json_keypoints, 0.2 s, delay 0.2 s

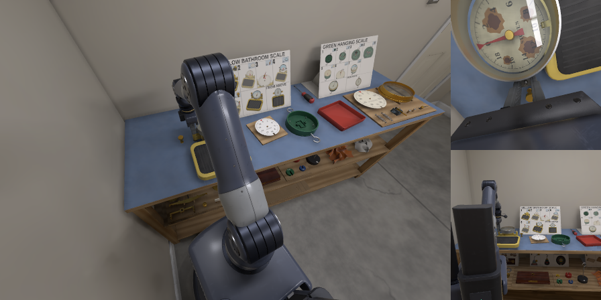R 593 -50 74, -2 -1 -100, -98 19 2, 22. Base. Camera 7 115 675, 53 -31 -79, -51 -86 0
{"arm": {"points": [595.5, -49.1, 194.4, 613.9, -54.3, 74.1, 572.9, -46.3, 74.8]}, "base": [0.0, 0.0, 0.000]}

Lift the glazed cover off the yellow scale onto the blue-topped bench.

{"arm": {"points": [596.0, -48.8, 217.4, 608.4, -53.2, 97.2, 579.3, -47.5, 97.6]}}
